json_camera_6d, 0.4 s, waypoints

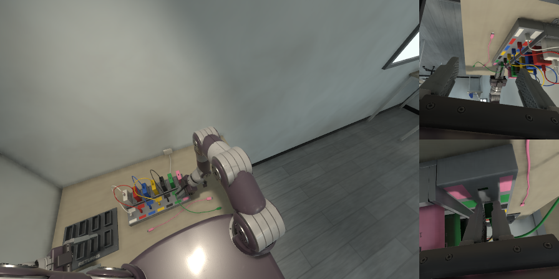R -174 309 867, -65 68 34, 40 69 -60, 15. L -434 422 582, 55 18 82, -46 -75 48, 94. Base. Camera 908, 0 -66 -75
{"right": {"position": [-0.174, 0.309, 0.867], "rotation": [0.642, 0.254, 0.724, 0.403, 0.691, -0.600], "gripper": 0.015}, "left": {"position": [-0.434, 0.422, 0.582], "rotation": [-0.694, 0.642, 0.327, -0.465, -0.746, 0.477], "gripper": 0.094}, "base": [0.000, 0.000, 0.000]}

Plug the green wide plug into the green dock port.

{"right": {"position": [-0.174, 0.315, 0.874], "rotation": [0.644, 0.246, 0.725, 0.407, 0.692, -0.596], "gripper": 0.000}, "left": {"position": [-0.434, 0.422, 0.582], "rotation": [-0.694, 0.642, 0.326, -0.465, -0.745, 0.478], "gripper": 0.094}, "base": [0.000, 0.000, 0.000]}
